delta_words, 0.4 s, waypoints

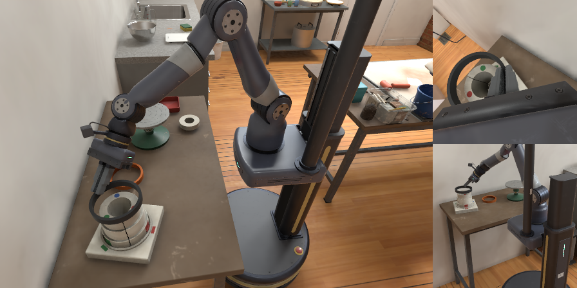R -294 533 428, -33 69 -64, -89 1 46, 7. Base. Camera 700, 2 65 76, 100 -3 0

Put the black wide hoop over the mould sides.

R down 4 away 1 tipaway 0 close 7 B500500500
